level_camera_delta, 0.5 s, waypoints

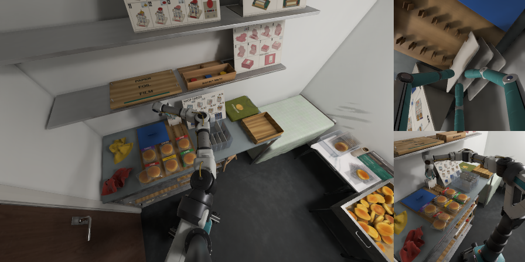R -216 957 789, 17 96 22, -35 -15 92, 21, tips 0 -17 199, 14 9 199, -14 8 199. Base. Head -68 56. Camera 1097, 0 84 55, 100 0 0

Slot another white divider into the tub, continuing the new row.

R498525506502498499501t500500500i500500500m500500500 B500500500 E501500
